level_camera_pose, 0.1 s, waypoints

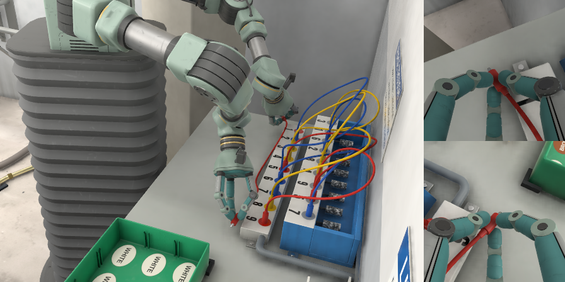R 79 669 781, 4 69 -72, -92 31 24, 11, tips 0 -14 146, 10 5 145, -13 8 146. L 257 669 1274, 34 75 57, 94 -22 -27, 11, tips 0 14 146, 9 -5 145, -13 -8 147. Base. Camera 730, 2 52 85, 100 -4 0
R520667445504569428408531524011t500500500i500500500m500500500 L564667568534575557594478473011t500500500i500500500m500500500 B500500500

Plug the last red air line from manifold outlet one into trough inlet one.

R520667445504570428408530524000t500503499i501500500m503496498 L564667569534575557594479472000t500497499m503504498
